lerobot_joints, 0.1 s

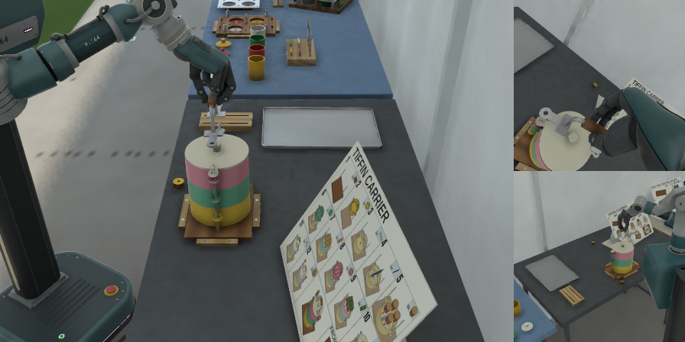R joints 81 18 -68 85 57 -77 33, 631 72 305, 1 -2 -100, 87 49 0, 14, tips 14 32 125, 24 60 126, 6 61 125, -10 43 56, -22 42 51. Torso joints 773. Base. Camera 1268 -787 867, -43 69 -58, 85 52 -1
{"j1.pos": 80.5, "j2.pos": 17.8, "j3.pos": -67.8, "j4.pos": 84.7, "j5.pos": 57.4, "j6.pos": -77.2, "j7.pos": 32.5, "grip.pos": 14, "thumb_x.pos": 14.3, "thumb_y.pos": 31.9, "thumb_z.pos": 124.6, "index_x.pos": 23.8, "index_y.pos": 60.4, "index_z.pos": 125.6, "middle_x.pos": 6.0, "middle_y.pos": 61.0, "middle_z.pos": 124.9, "ring_x.pos": -10.3, "ring_y.pos": 43.0, "ring_z.pos": 56.0, "little_x.pos": -21.9, "little_y.pos": 41.7, "little_z.pos": 50.6, "t1.pos": 772.9, "forward.pos": 0.0, "left.pos": 0.0, "turn_left.pos": 0.0}

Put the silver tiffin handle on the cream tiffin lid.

{"j1.pos": 80.5, "j2.pos": 17.8, "j3.pos": -67.7, "j4.pos": 84.5, "j5.pos": 57.7, "j6.pos": -77.5, "j7.pos": 32.8, "grip.pos": 0, "thumb_x.pos": 14.8, "thumb_y.pos": 41.3, "thumb_z.pos": 122.3, "index_x.pos": 23.0, "index_y.pos": 55.9, "index_z.pos": 123.7, "middle_x.pos": 5.8, "middle_y.pos": 56.2, "middle_z.pos": 122.9, "ring_x.pos": -10.7, "ring_y.pos": 42.5, "ring_z.pos": 55.8, "little_x.pos": -21.2, "little_y.pos": 40.9, "little_z.pos": 51.3, "t1.pos": 773.0, "forward.pos": 0.0, "left.pos": 0.0, "turn_left.pos": 0.0}
